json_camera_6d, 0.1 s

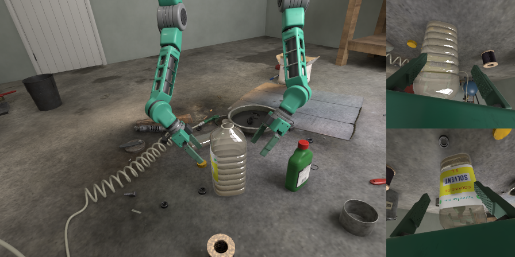R 24 99 937, 64 69 33, -1 -42 91, 104. L 265 71 925, -52 81 28, 8 37 -92, 104. Base. Camera 772, -9 -86 -51
{"right": {"position": [0.024, 0.099, 0.937], "rotation": [-0.768, 0.583, 0.266, -0.008, -0.424, 0.905], "gripper": 0.104}, "left": {"position": [0.265, 0.071, 0.925], "rotation": [0.853, 0.455, 0.254, 0.077, 0.372, -0.925], "gripper": 0.104}, "base": [0.000, 0.000, 0.000]}

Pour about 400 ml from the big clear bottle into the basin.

{"right": {"position": [0.033, 0.106, 0.949], "rotation": [-0.752, 0.594, 0.286, -0.038, -0.472, 0.881], "gripper": 0.104}, "left": {"position": [0.259, 0.081, 0.947], "rotation": [0.860, 0.442, 0.255, 0.047, 0.430, -0.902], "gripper": 0.104}, "base": [0.000, 0.000, 0.000]}
